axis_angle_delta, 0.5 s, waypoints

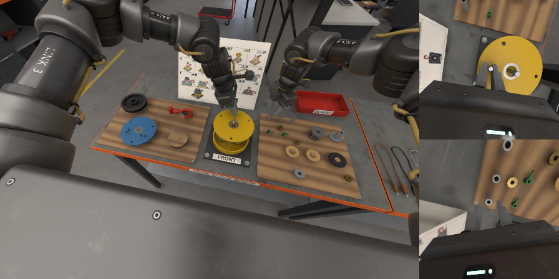R 638 -185 74, 0 0 -100, -88 -48 1, 33. L 539 -9 136, -1 -40 -92, -100 3 0, 10. Base. Camera 118 13 589, 51 10 -86, 19 -98 0

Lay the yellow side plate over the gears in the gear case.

right position: -0.1 0.0 0.1
left position: -0.1 0.1 -2.4; rotation: -0.17 0.99 0.01 1.3; gripper: 0.0
base: 0.0 0.0 0.0
